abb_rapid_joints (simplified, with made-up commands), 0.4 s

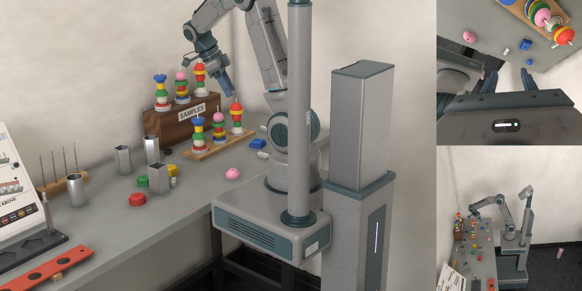R joints -5 15 -16 107 -16 76 -44, 431 -132 233, -33 -27 -90, 62 -79 1, 50. Torso joints 498. Base. Camera -842 1127 789, 67 -63 -39, -70 -71 -5
MoveAbsJ [-4.8,15.2,-16.4,106.9,-15.7,75.5,-43.6], v10, fine, tool0;
g_MoveTo 50.1;
Set_torso [498.4];
Set_base [0.0,0.0,0.0];

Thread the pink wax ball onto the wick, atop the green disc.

Stop;
